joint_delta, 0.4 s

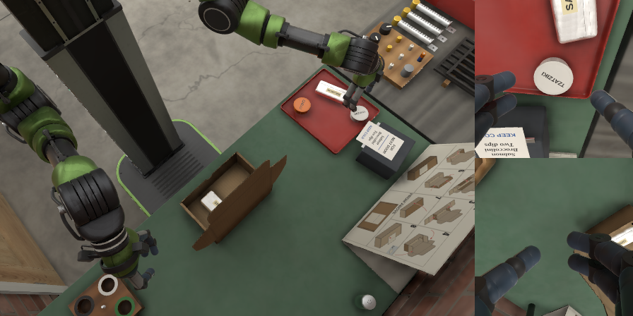R joints 0 -5 121 -19 -74 -144, 501 -242 248, 14 7 -99, -82 57 -7, 24, tips 0 -21 145, 12 20 146, -12 20 146. L joints 26 13 74 -36 -66 -104, 527 495 94, 14 0 -99, -1 100 0, 68, tips 0 43 145, 12 -43 146, -12 -42 147. Torso joints 836. Base. Camera 702 -137 989, -30 24 -92, 69 72 -4

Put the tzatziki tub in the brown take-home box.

R500501499500500500501t500500500i500499500m500500500 L493546363469568568501t500500500i500500500m500500500
